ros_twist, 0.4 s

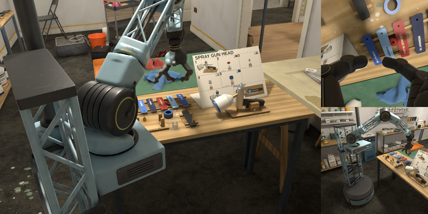R 639 534 965, 7 -3 -100, -74 66 -7, 28, tips 0 -26 158, 30 124 157, 0 26 160, -30 125 157. Base. Camera -149 -696 1628, 42 76 -49, 87 -50 -4

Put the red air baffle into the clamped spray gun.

twist: {linear: {x: -0.062, y: 0.069, z: -0.123}, angular: {x: 0.11, y: 0.08, z: -1.64}}
gripper: {position: 0.042}
thumb: {thumb_x: 0.000, thumb_y: 0.000, thumb_z: 0.000}
index: {index_x: 0.000, index_y: 0.000, index_z: 0.000}
middle: {middle_x: 0.000, middle_y: 0.000, middle_z: 0.000}
ring: {ring_x: 0.000, ring_y: 0.000, ring_z: 0.000}
cmd_vel: {linear: {x: 0.000, y: 0.000}, angular: {z: 0.000}}
